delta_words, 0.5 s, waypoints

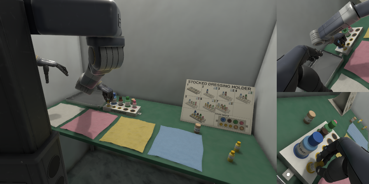R -215 461 997, 3 100 -5, 100 -3 -8, 7, tips 15 34 124, 24 57 126, 6 56 125, -10 43 56, -22 41 51. L -498 253 863, 20 97 16, -75 26 -61, 96, tips 15 12 123, 21 -106 124, 4 -106 125, -13 -107 122, -28 -104 102. Base. Camera 541, 1 36 93, 100 -3 0

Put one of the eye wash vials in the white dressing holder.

R left 1 down 12 away 2 close 7t502507498i498494498m500499500r500500500l500500500 L right 0 tipaway 0 B500500500
